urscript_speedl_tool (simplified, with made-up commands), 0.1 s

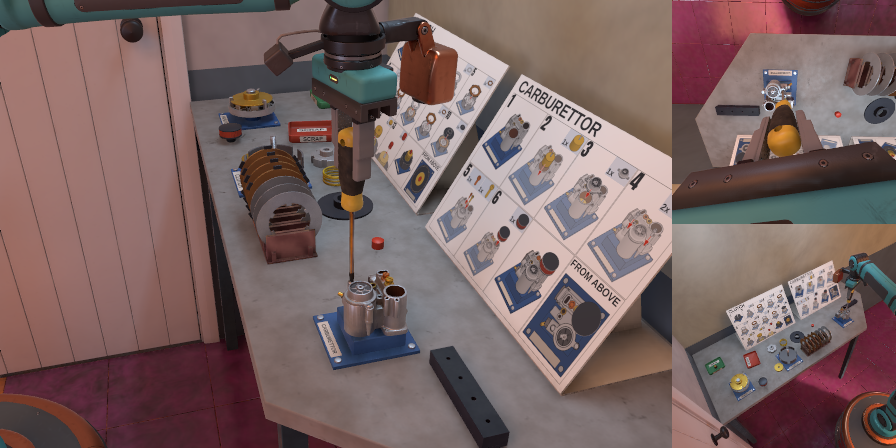R 18 325 707, 0 100 0, -50 0 87, 33. Camera 581, 0 50 87, 100 0 0

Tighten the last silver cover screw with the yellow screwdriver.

speedl(in_tool([-0.003, -0.005, 0.000, -0.03, 0.00, 1.98]), a=5)
rq_move(201)
